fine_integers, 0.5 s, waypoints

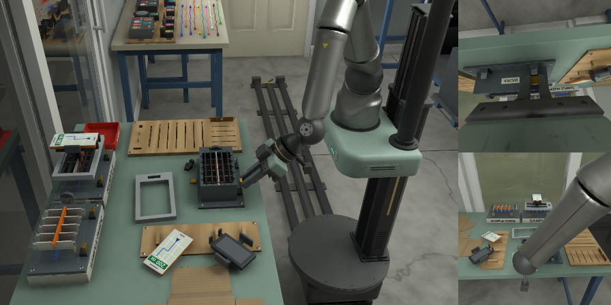R 448 335 902, 71 0 -70, 0 100 0, 15. Base. Camera 571 1276 1674, -7 -81 -58, -100 8 1
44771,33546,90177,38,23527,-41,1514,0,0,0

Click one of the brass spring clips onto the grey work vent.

44771,33546,89177,52,23346,8,40,2,32,-1
